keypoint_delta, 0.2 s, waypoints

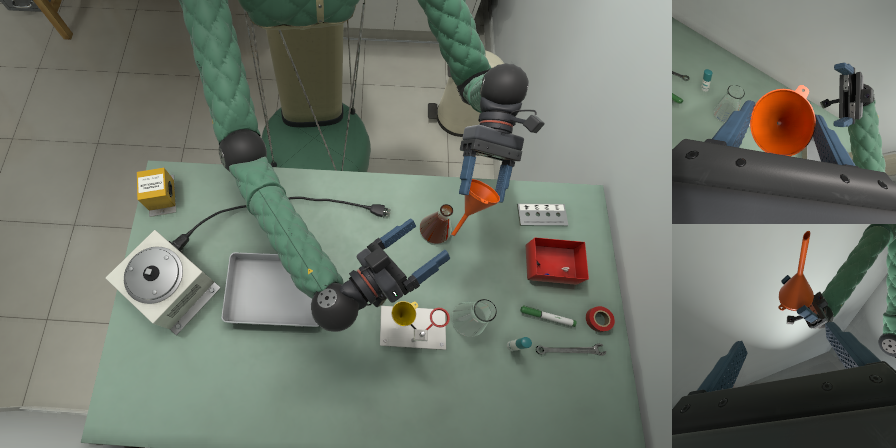R 162 787 259, 81 -15 57, -42 52 74, 99. L 284 795 362, -19 39 -90, -93 -37 4, 71. Camera 1149, 0 94 35, 100 1 0

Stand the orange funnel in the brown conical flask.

R481484494501501500500501499 L493496505512543513504523520
